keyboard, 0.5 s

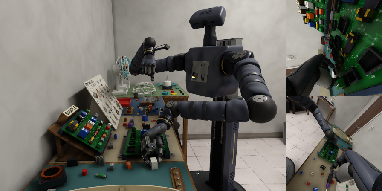R 44 139 1057, 0 100 0, -9 0 -100, 0, tips 15 37 123, 19 49 125, 6 44 68, -10 41 60, -21 40 55. L 25 380 632, 8 71 -70, 99 0 11, 12, tips 15 -28 125, 15 -67 126, 6 -43 74, -10 -40 66, -22 -39 59. Base. Camera 401, -1 21 98, 100 3 0

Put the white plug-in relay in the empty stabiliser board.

L> d1 f2 s2 x12 thumb 1 -9 -3 index 2 10 -3 middle 1 0 -2 ring 0 0 -3 little 0 0 -2
